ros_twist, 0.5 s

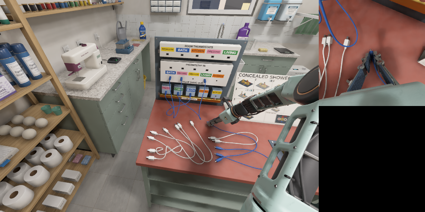R 622 -73 24, 34 39 -85, 75 -66 0, 13. Base. Camera 3 149 636, 76 13 -64, 17 -99 0

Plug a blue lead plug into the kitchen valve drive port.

twist: {linear: {x: 0.079, y: 0.033, z: 0.142}, angular: {x: 0.56, y: 0.26, z: -0.55}}
gripper: {position: 0.007}
cmd_vel: {linear: {x: 0.000, y: 0.000}, angular: {z: 0.000}}
